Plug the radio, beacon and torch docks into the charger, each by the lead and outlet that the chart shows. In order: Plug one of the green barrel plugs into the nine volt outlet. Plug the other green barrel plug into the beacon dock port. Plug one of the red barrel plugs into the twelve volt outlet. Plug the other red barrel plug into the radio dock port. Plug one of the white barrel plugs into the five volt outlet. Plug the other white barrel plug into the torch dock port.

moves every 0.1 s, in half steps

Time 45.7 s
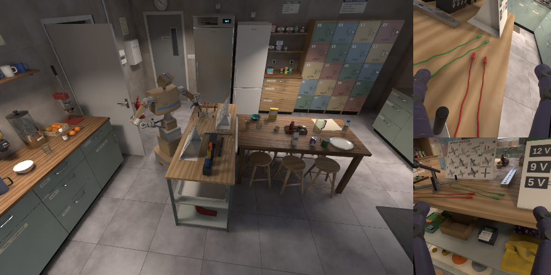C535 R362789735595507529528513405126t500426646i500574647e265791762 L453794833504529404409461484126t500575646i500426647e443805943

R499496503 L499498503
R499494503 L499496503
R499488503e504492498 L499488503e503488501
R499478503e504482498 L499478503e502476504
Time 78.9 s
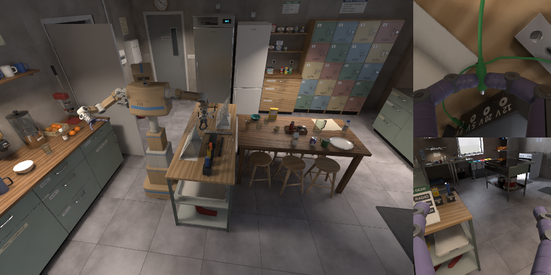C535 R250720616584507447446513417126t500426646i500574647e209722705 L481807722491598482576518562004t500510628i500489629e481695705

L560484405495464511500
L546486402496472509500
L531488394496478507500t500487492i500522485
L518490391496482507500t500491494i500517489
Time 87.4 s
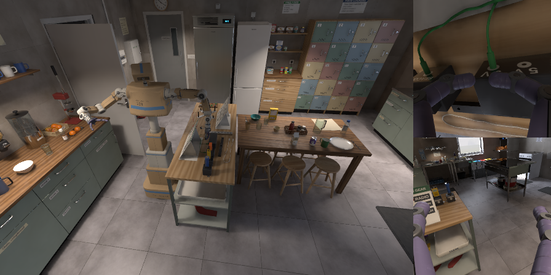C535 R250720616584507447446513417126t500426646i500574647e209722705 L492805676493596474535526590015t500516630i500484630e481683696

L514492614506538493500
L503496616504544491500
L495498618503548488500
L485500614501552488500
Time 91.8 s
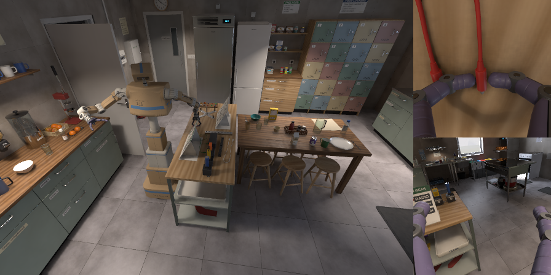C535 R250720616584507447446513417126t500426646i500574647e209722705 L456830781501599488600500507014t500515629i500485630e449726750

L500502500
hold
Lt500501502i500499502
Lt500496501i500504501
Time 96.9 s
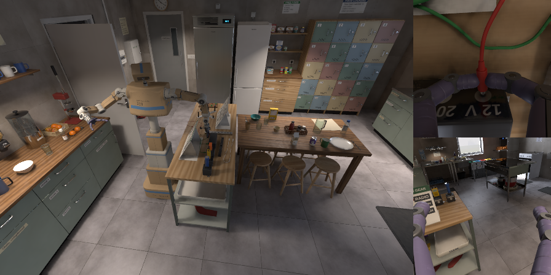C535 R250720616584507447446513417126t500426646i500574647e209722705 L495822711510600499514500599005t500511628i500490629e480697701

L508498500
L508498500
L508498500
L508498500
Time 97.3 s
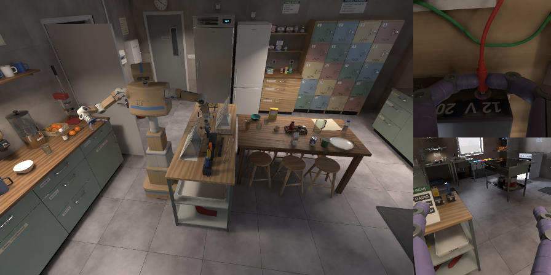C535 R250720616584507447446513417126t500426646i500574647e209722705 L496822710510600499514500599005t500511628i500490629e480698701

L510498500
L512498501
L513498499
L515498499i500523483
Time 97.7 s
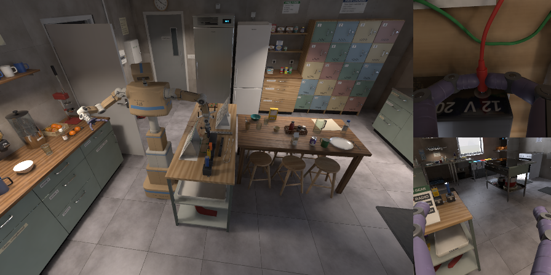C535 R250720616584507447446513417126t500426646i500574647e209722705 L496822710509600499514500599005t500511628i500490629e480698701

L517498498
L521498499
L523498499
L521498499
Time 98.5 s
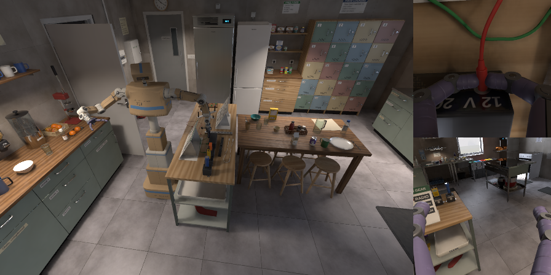C535 R249720616584507447446513417126t500426646i500574647e209722705 L498822710509600499513500599005t500511628i500490629e480698702

hold
L506500501500500500500
hold
hold
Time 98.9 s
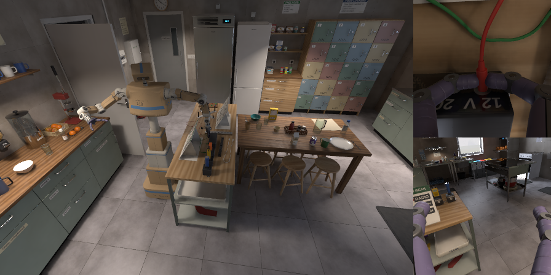C535 R250720616584507447446513417126t500426646i500574647e209722705 L497822710509600499513500599005t500511628i500490629e480698701

hold
L501498502
L498498501
hold
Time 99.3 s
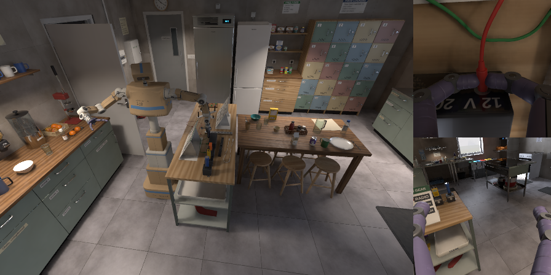C535 R250720616584507447446513417126t500426646i500574647e209722705 L497822710509600499513500599005t500511628i500490629e480698701

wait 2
Lt500489493i500518489
Lt500496498i500507497
Lt500501500i500499500
Lt500503500i500497500
hold
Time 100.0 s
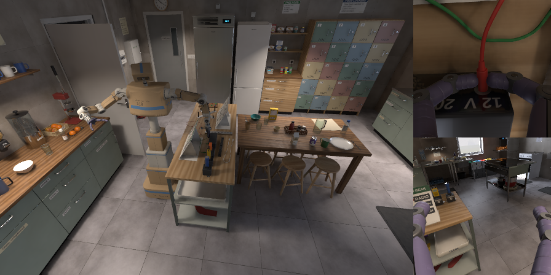C535 R250720616584507447446513417126t500426646i500574647e209722705 L497822710509600499513500599009t500513629i500488629e480697701

hold
L497498503
L495494503
L493486504
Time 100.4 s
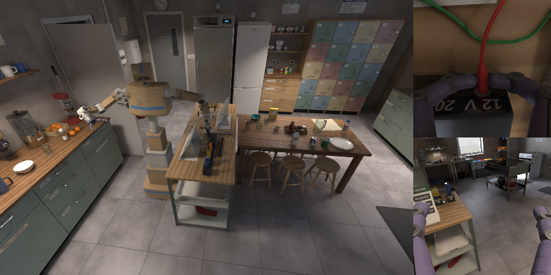C535 R250720616584507447446513417126t500426646i500574647e209722705 L497822710509600499513500599011t500514628i500487629e480697701

L488476505500502500500
L483466510500504500500t500501501i500499501
L479456520500510502500
L476450533499520504500t500501501i500498501
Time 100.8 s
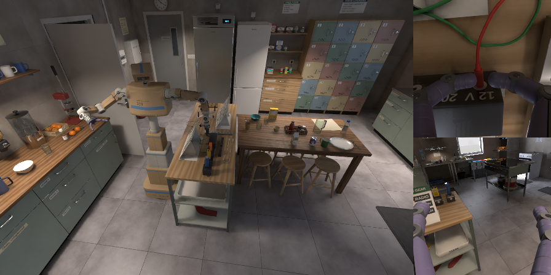C535 R250720616584507447446513417126t500426646i500574647e209722705 L493814713509600499518500598012t500515629i500486630e481691700

L469454552501532504500t500501501
L463462569501542506500
L458474581501552504500
L452484591501560502500
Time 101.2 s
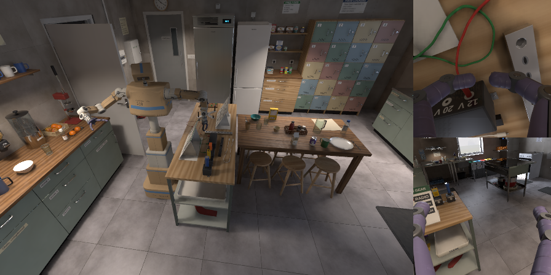C535 R250720616584507447446513417126t500426646i500574647e209722705 L485807727505600498548500587014t500516630i500485630e481689701

L445496592502562500500
L438502594502564500500
L436504589502562499500
L431504591500560498500
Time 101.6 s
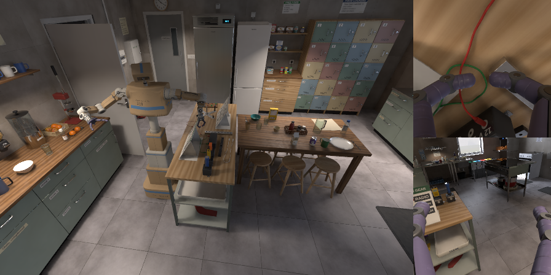C535 R250720616584507447446513417126t500426646i500574647e209722705 L472808745504600497581498558014t500516630i500485630e480698709

L431508591499556498500
L433510591496550499500
L433512591496546499500
L434514589494542499500
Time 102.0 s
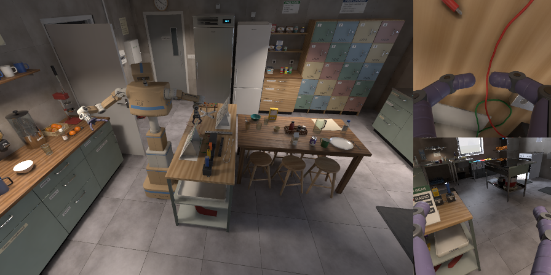C535 R250720616584507447446513417126t500426646i500574647e209722705 L458810763503600494596499527014t500516630i500485630e474710725

L440518580492534500500
L443522575492526500500
L455520559494518499500
L467518545496514499500
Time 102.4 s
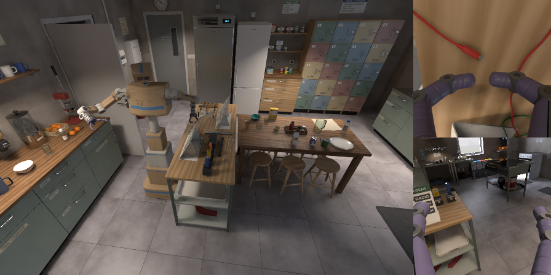C535 R250720616584507447446513417126t500426646i500574647e209722705 L447815777501599488600500509014t500516630i500485630e462718742

L479514530
L490510516500504500500
L497504505
hold
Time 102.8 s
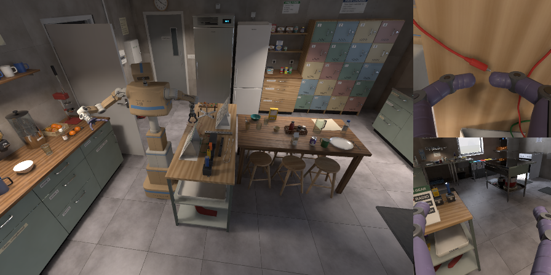C535 R250720616584507447446513417126t500426646i500574647e209722705 L445817780501599487600500506014t500516630i500485630e457719747

L500500500
hold
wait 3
L502498499
L503498497
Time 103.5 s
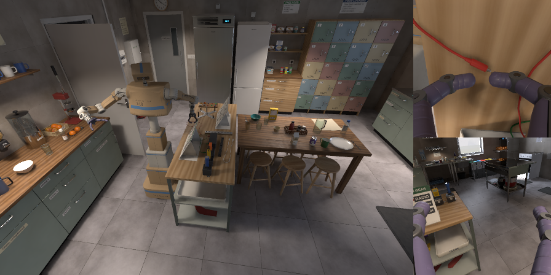C535 R250720616584507447446513417126t500426646i500574647e209722705 L445817780501599488600500506014t500516630i500485630e457720747

hold
L502500499
hold
hold
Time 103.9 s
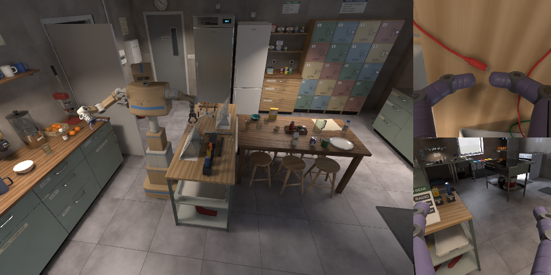C535 R250720616584507447446513417126t500426646i500574647e209722705 L445817780501599487600500506014t500516630i500485630e457720747

L500500498500488500500
L499504498500474500500
L499510496500454500500e497506497
L497514493500438500500
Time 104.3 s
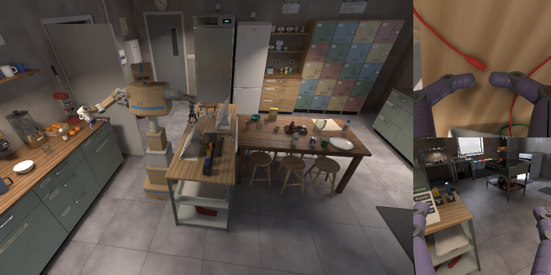C535 R250720616584507447446513417126t500426646i500574647e209722705 L445818780503599488597500524014t500516630i500485630e457720747

L498518491500426500500
L498518491500424500500
L498520491500426500500
L498520491502430500500
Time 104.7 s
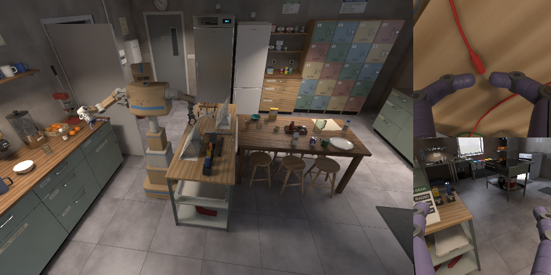C535 R250720616584507447446513417126t500426646i500574647e209722705 L445822778509599491572500570014t500516630i500485630e457720747

L497524493502444500500
L499528496500466500500
L500528498500482500500
L500524498
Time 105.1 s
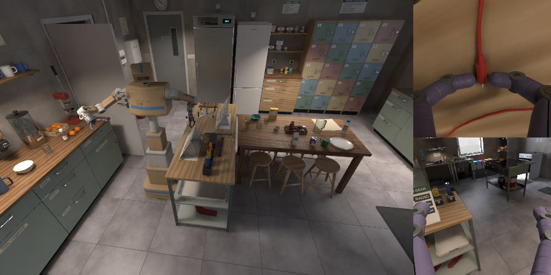C535 R250720616584507447446513417126t500426646i500574647e209722705 L444828777511599494549500587014t500516630i500485630e455722746

L500516500
L500510500
hold
hold
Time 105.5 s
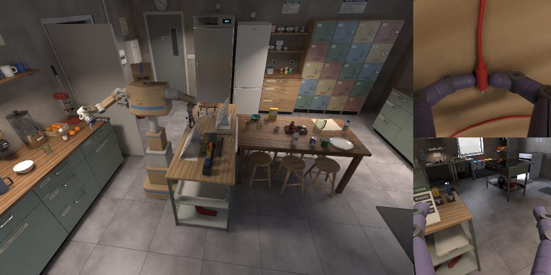C535 R250720616584507447446513417126t500426646i500574647e209722705 L444830777511599495548499587014t500515629i500485629e454723747

Li500499502
Lt500501502
Lt500496502i500503502
Lt500496501i500504501
hold
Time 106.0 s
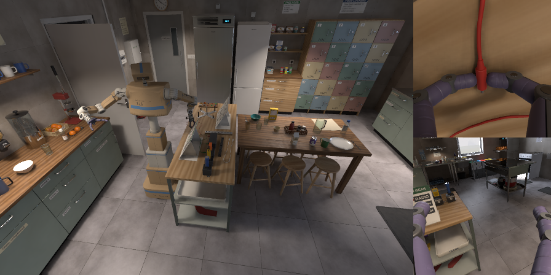C535 R250720616584507447446513417126t500426646i500574647e209722705 L444830777511599495548499588009t500512630i500487630e455723747

Lt500502500i500501500
Lt500496497i500509495
Lt500489493i500518489
L502500500t500484490i500523484
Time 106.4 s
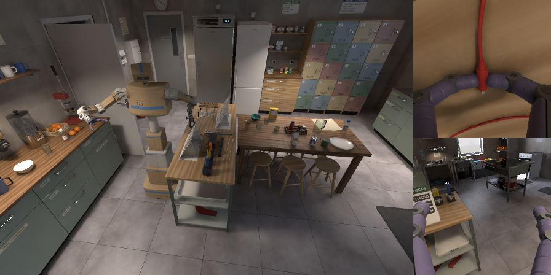C535 R250720616584507447446513417126t500426646i500574647e209722705 L444830777511599495548499588005t500512628i500489628e454723747

L502494500
L502486499t500485491i500522485
L503474497i500523485e517492490
L506464491
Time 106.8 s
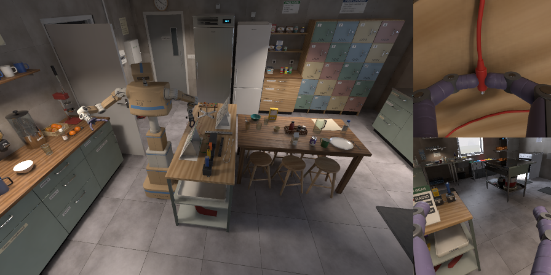C535 R250720616584507447446513417126t500426646i500574647e209722705 L444827776511599495548499587005t500510628i500489629e456722746

L516456477500498502500
L527450463
L540450446501496502500
L551452434501494502500
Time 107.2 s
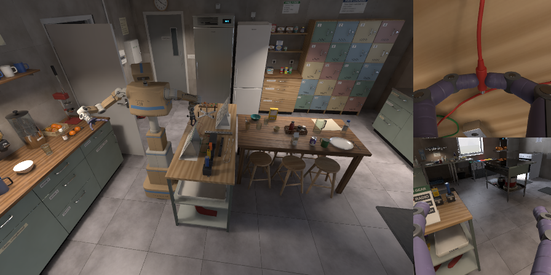C535 R250720616584507447446513417126t500426646i500574647e209722705 L451817768510599496546499589005t500510628i500489629e466715738

L564458423503494505500
L574466421504494507500
L584474423506492508500
L589478427508492508500
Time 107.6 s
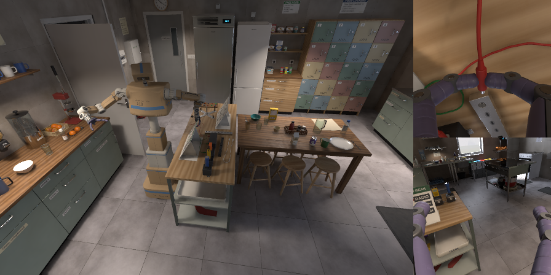C535 R250720616584507447446513417126t500426646i500574647e209722705 L466811752506600500542497591005t500510628i500489629e477704720

L593482430508492510500
L593484430510492511500
L587484426510492511500
L579486418510492511500
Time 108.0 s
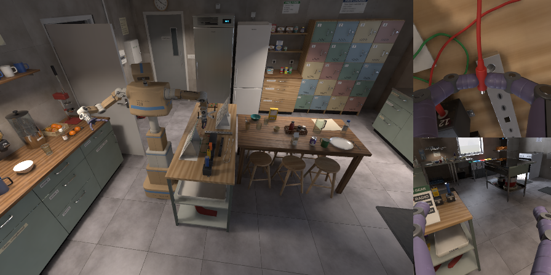C535 R250720616584507447446513417126t500426646i500574647e209722705 L485808737499600507537494593005t500511628i500489629e481692704

L564486414507490512500
L551486407507490512500
L533488397505490512500
L520490390504490511500
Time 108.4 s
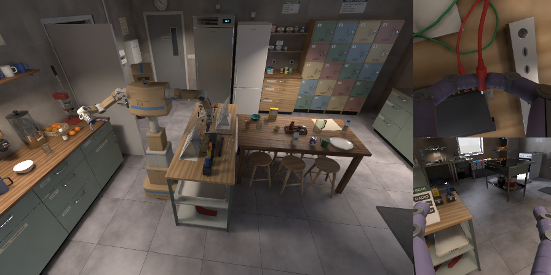C535 R250720616584507447446513417126t500426646i500574647e209722705 L494806717490599511530493595005t500511628i500489629e481685696

L508492389500490510500
L498492387498490508500
L490494389493490504500
L484496385489490504500
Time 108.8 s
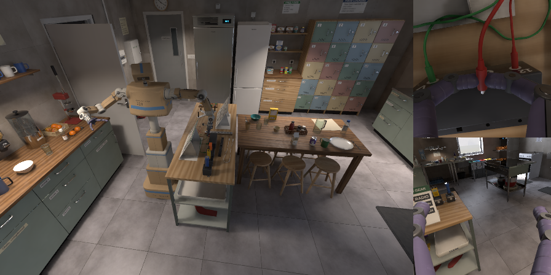C535 R250720616584507447446513417126t500426646i500574647e209723705 L494805693484599507524497597005t500511629i500489629e481683693

L480498386487490503500
L477498390487490501500
L477498390487490501500
L477498388485490501500
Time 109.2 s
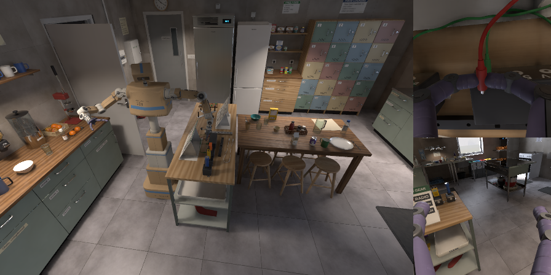C535 R250720616584507447446513417126t500426646i500574647e209723705 L489805669483598497517506598005t500511629i500489629e481686693

L475498387485488501500
L478498386485488501500
L478498386485490501500
L477498390487490501500
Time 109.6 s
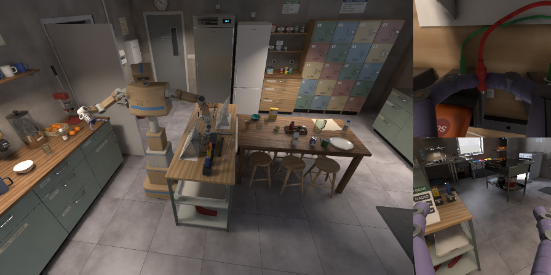C535 R250720616584507447446513417126t500426646i500574647e209723705 L486805647483598487510515598005t500511629i500489629e479698693

L476498392487490501500
L475498391485490501500
L475504397484492496500
L477512408481494491500
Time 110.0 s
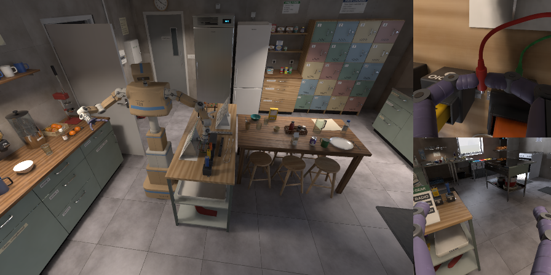C535 R250720616584507447446513417126t500426646i500574647e209723705 L481806622485596475503526597005t500511629i500489629e474710684

L478524421477498484500
L480534436475500477500
L485544451477502476500
L488546464479502476500
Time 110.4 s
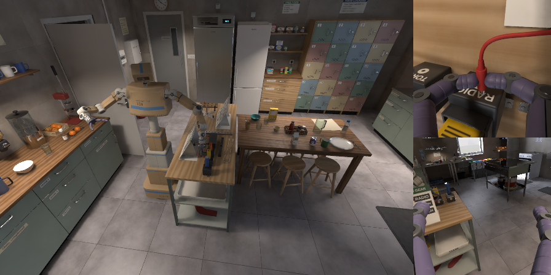C535 R250720616584507447446513417126t500426646i500574647e209723705 L478812610496593462507538592005t500511629i500489629e469718682

L493542476484502482500
L498532483488500489500
L502522490
L501512494499500498500
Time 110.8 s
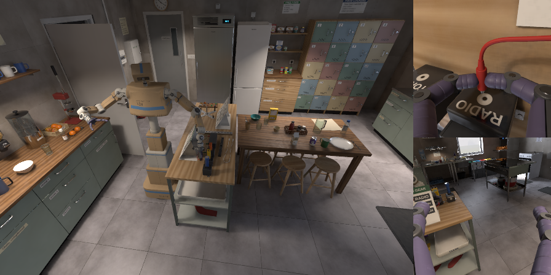C535 R250720616584507447446513417126t500426646i500574647e209723705 L477820605504589455512544589005t500511629i500489629e465724681

hold
hold
hold
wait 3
L499496504
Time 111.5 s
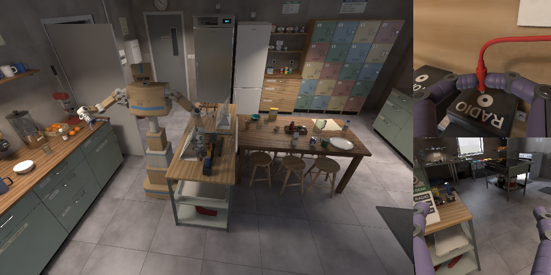C535 R250720616584507447446513417126t500426646i500574647e209723705 L477821604504589455512544589005t500511629i500489629e464725680

L499496506
hold
hold
hold
L502496500
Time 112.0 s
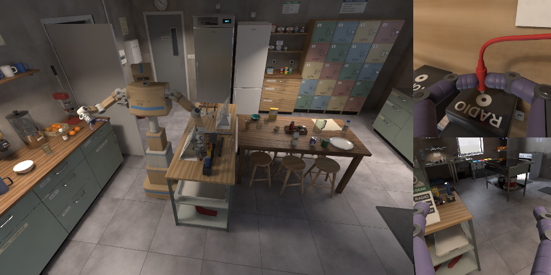C535 R250720616584507447446513417126t500426646i500574647e209723705 L477821605504589455512544589005t500511629i500489629e464725680

L506498501
L508500500500498500500
L510502500
L510502500
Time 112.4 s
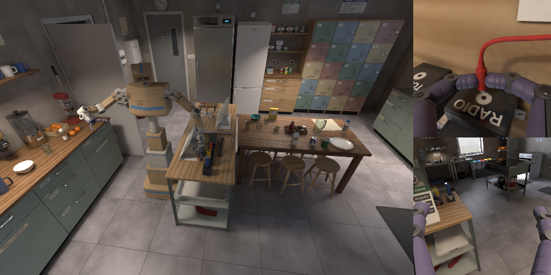C535 R250720616584507447446513417126t500426646i500574647e209723705 L479821605504589455511544589005t500511629i500489629e463725679

L510500500
L510498500
L510496500
L508496500
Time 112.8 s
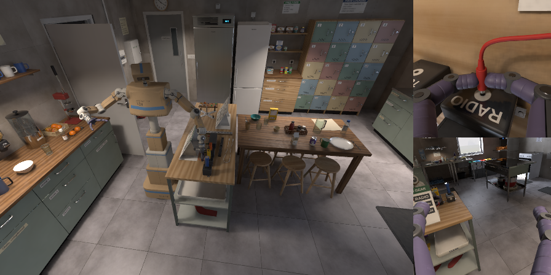C535 R250720616584507447446513417126t500426646i500574647e209723705 L481822604504589455511544589005t500511628i500489629e463725678

L506496501
L506496499
L508496500
L510498500
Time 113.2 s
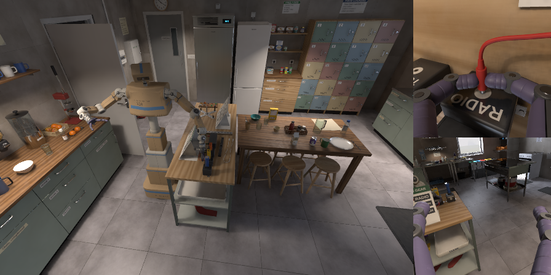C535 R250720616584507447446513417126t500426646i500574647e209723705 L482821604504589455511544589005t500511629i500489629e462725677

L510498500
L512496501
L515496499
L516496500
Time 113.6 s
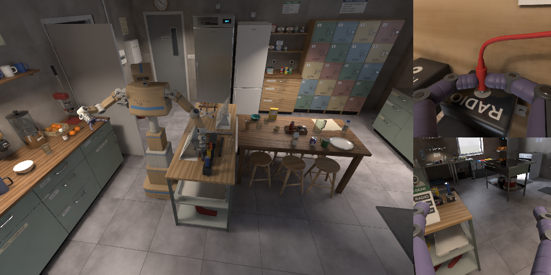C535 R249720616584507447446513417126t500426646i500574647e209723705 L482822604504589455511544589005t500511628i500489629e462725676

L519496498
L521496499
L523496499
L525496500
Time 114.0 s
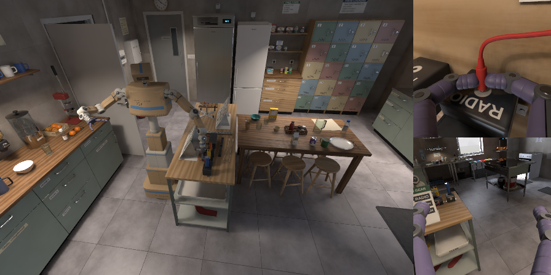C535 R249720616584507447446513417126t500426646i500574647e209723705 L483822604503589455512544589004t500511628i500490629e461726675

L504500501500500500500
L496498501500500500500
hold
hold
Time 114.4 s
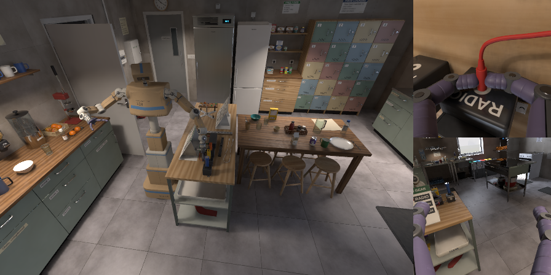C535 R250720616584507447446513417126t500426646i500574647e209723705 L484822604504589456511544589005t500511628i500489629e462725676

hold
hold
L498496501498498500500
L497496503
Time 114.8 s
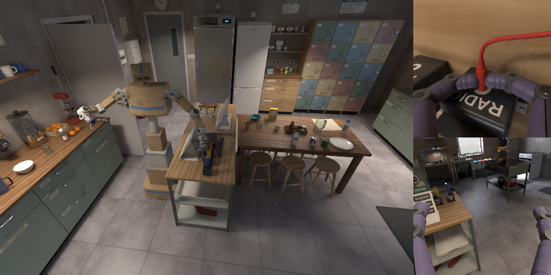C535 R250720616584507447446513417126t500426646i500574647e209723705 L484822604504589455511544589005t500511628i500489629e462725676

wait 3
Lt500492496i500513493
Lt500500499i500501500
Lt500502500i500498500
L496498501t500503500i500497500
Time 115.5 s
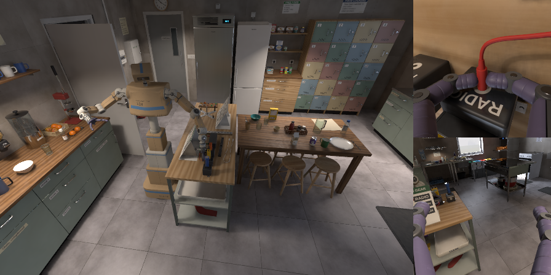C535 R250720616584507447446513417126t500426646i500574647e209723705 L483821604505589455511545589008t500513629i500488630e462725677

hold
hold
hold
Lt500500499
L499494506
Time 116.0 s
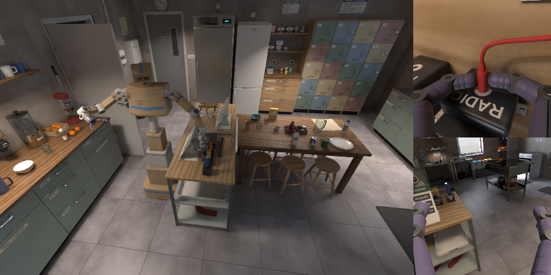C535 R250720616584507447446513417126t500426646i500574647e209723705 L483821604505589455511544589012t500515629i500486630e462725677

L496490507
L491480510
L489470512t500501501i500499500
L490462506502500500500
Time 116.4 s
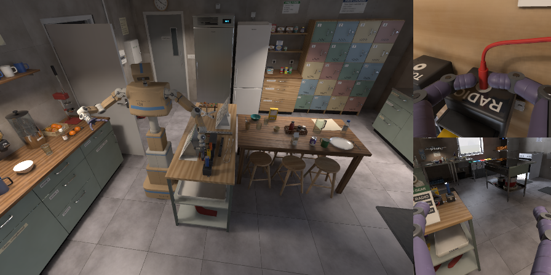C535 R250720616584507447446513417126t500426646i500574647e209723705 L481818605505589455511544589012t500515628i500486630e465723681

L496454493i500499501
L502446476502498500500t500501501
L504440458502496500500
L504432441499496498500
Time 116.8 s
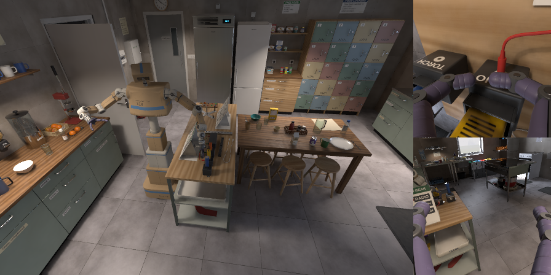C535 R250720616584507447446513417126t500426646i500574647e209723705 L482808600505590456509543590014t500516630i500485631e468719679

L495428433495496495500
L483424432492496492500
L468418435486496489500
L454418444482496488500
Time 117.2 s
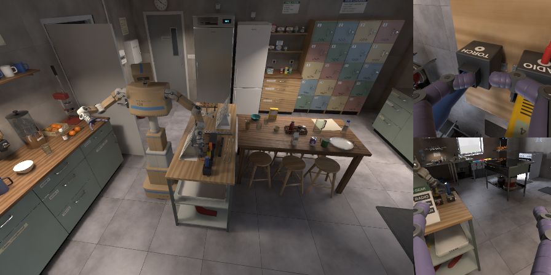C535 R250720616584507447446513417126t500426646i500574647e209723705 L479793586511587451510548587014t500516630i500485631e466715673

L441426455480498489500
L428436464480500491500
L418446474480502491500
L408458488481502495500
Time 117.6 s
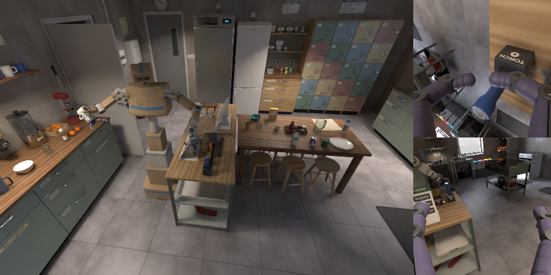C535 R250720616584507447446513417126t500426646i500574647e209723705 L465780577518578440513558580014t500516630i500485631e467716674

L402468505482504500500
L403476526483506502500e505506515
L407480546485506503500
L416482560487504503500
